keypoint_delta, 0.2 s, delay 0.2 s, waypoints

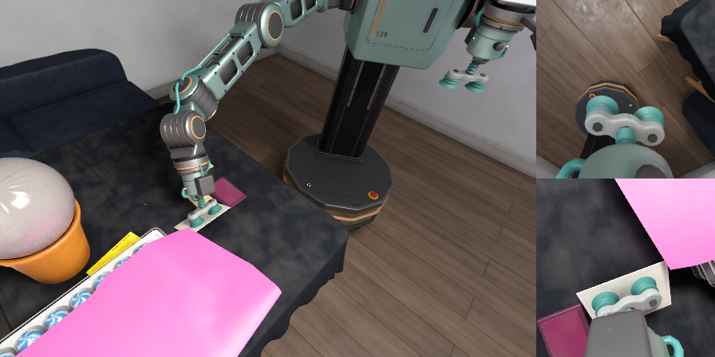R -87 519 358, 24 81 -53, -76 -18 -62, 0. L 381 242 491, 0 100 0, -99 0 13, 40. Camera 544, 7 73 68, 100 -9 0

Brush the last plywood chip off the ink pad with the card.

R482500513478500491475500496 L500500500
